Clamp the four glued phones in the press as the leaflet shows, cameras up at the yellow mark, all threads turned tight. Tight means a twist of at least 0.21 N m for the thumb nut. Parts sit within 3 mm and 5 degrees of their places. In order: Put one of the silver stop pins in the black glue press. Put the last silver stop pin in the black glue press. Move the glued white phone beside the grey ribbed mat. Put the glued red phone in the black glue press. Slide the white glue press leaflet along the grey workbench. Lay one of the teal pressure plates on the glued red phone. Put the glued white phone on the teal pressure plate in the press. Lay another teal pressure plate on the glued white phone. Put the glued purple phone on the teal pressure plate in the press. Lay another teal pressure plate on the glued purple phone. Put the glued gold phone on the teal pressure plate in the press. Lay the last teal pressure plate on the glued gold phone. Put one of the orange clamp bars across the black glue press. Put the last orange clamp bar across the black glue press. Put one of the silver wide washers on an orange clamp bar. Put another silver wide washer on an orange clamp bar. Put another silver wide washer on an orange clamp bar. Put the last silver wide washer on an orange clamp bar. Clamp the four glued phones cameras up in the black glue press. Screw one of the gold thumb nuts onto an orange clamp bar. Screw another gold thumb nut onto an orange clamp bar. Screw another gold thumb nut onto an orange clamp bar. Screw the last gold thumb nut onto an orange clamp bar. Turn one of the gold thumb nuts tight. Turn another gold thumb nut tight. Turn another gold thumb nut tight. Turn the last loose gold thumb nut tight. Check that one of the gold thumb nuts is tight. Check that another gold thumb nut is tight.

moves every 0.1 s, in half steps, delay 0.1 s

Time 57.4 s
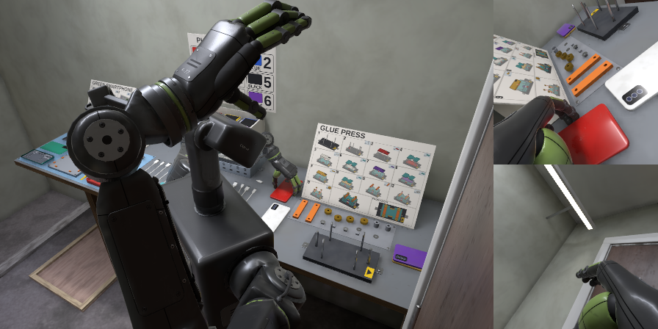C534 R506536359572539557533408522096t515488623i521606624m504606625r487607622l472604602e488601288 L529725542501600500415501553074t515500624i524411625m506412625r490460566l478461559e446663526

Lt500488501i500506500m500505500r500500499
Lt501479500i500510500m500508499r500500497l501500497
Lt501473499i499511500m500511499
Lr500500497
Lt501473499i499510500m500511499r500500497l500500498
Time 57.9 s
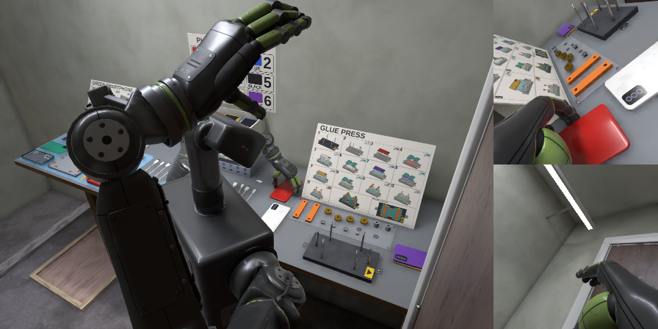C534 R506536358572539557533408522096t515488623i521606624m504606625r487607622l472604602e488601288 L529725542501600500415501553070t515498624i524413625m506413625r490460563l479461556e446663526

Li499511500r500500497l500500498
Lr500500497l500499498
Lr500500497l501499498
L502506499
L502504499r500499498l500499498
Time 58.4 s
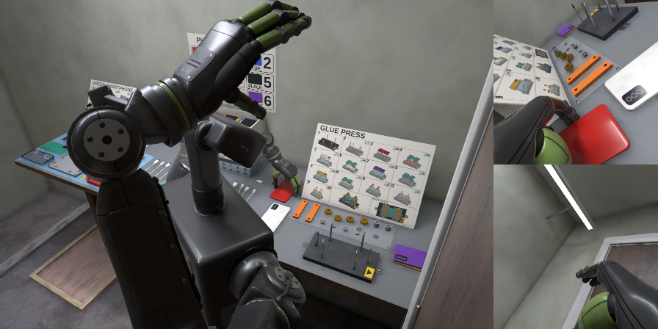C534 R506536359572539557533408522096t515488623i521606624m504606625r487607622l472604602e488601288 L529725542501600500415501553070t515498624i524414626m506413625r491460559l479460553e446663526

L502498499
L502492499
L502486499t502474499r499499499l500499499
L502480499
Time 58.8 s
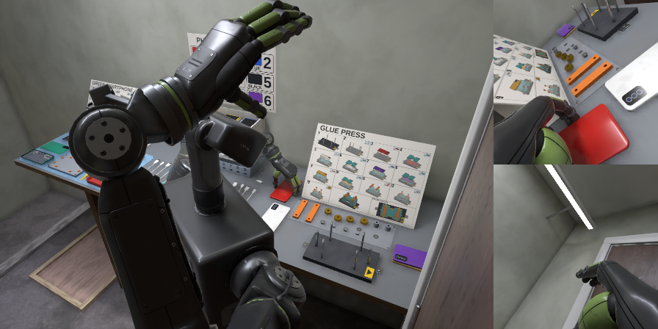C534 R506536359572540557533408522096t515488623i521606624m504606625r487607622l472604602e488601288 L529724542501600499415501553070t515497624i524413626m507413625r490459557l479459552e445662526

L502478499
L502484499m499512498r500499499
hold
hold
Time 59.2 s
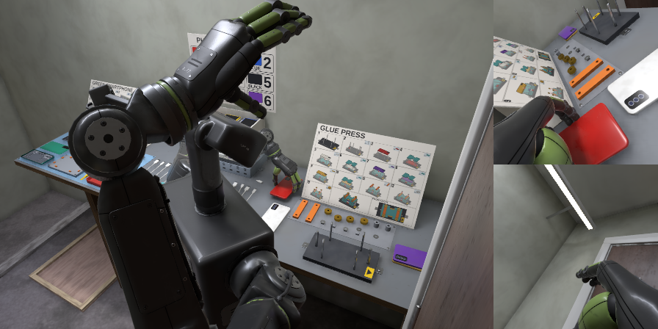C534 R506536359572539557533408522096t515488623i521606624m504606625r487607622l472604602e488601288 L529721542501600499415501553069t515497624i523413626m506413625r490458556l478458551e445662526

L502474499
L503450495501502502500
L512430474503512500500
L522426448501526502500
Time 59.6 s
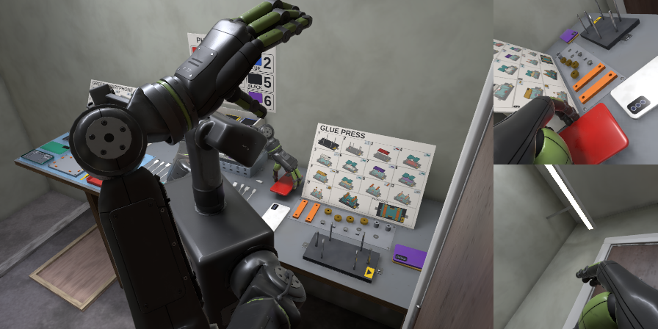C534 R506536359572539557533408522096t515488623i521606624m504606625r487607622l472604602e488601288 L530713540501600500417501556069t515497624i523413626m506413625r490458556l478458551e445659527

L534440416501540502500
L543458396500550500500
L547468385500556500500t499474498r500499499e565504500
L549468384500556500500t498475498i500514499m501507499
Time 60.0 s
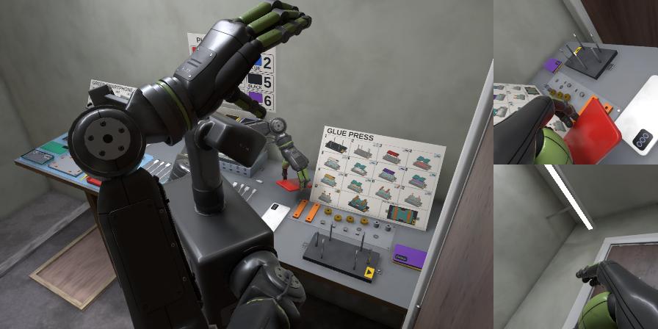C534 R506536359572539557533408522096t515488623i521606624m504606625r487607622l472604602e488601288 L538703519500600500441500581068t516497624i523412626m506416625r490458556l478458551e455659527

L547468382500556500500
L546468383498556501500
L546468386500556500500
L546468386500554500500t503476499m499509499e605494470
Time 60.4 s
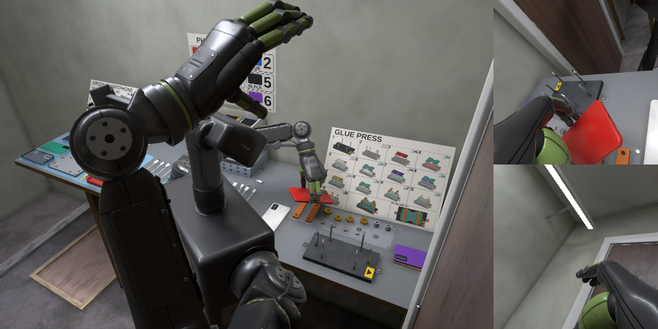C534 R507536359572539557533408522096t515488623i521606624m504606625r487607622l472604602e488601288 L548696494500600500480500598065t513494624i524414625m507415625r490457556l478458551e475661524

L544468385500554500500t503476498m499511498e606488461
L544470387500556500500t502485497i500511499m499513499e611486449
L544472390500554500500t499503501i501503501m500502501r500503510l501503508e608488439
L528482430500532500500t499504502i501503501m500502502e566492458
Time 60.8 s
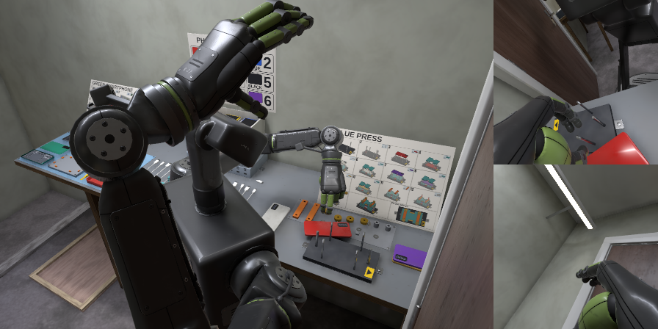C534 R507536359572539557533408522096t515488623i521606624m504606625r487607622l472604602e488601288 L558690470500600500521500598022t516468622i523431625m506430624r490458557l479459552e498658513

L506494476500510500500t499504503i500502501m500502502l500502507e520498486
Lt500499501i500505500e498500501
Lt500496500i500506500m500505500l500500501
Lt500494500i500506500m500506500
